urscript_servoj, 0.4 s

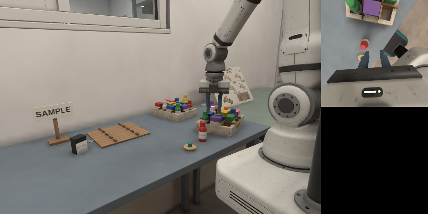R joints 0 1 140 -1 39 51, 364 0 141, 0 -1 -100, -77 -64 1, 32. Torso joints 521. Base. Camera -208 583 368, 83 -49 -25, -51 -86 -3
servoj([-0.0042, 0.0147, 2.4522, -0.0106, 0.6758, 0.8870])
rq_move(182)
set_torso([0.521])
set_base([0.000, 0.000, 0.0000])

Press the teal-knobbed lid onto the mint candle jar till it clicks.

servoj([-0.2939, 0.0756, 2.4153, 0.0055, 0.6507, 1.1640])
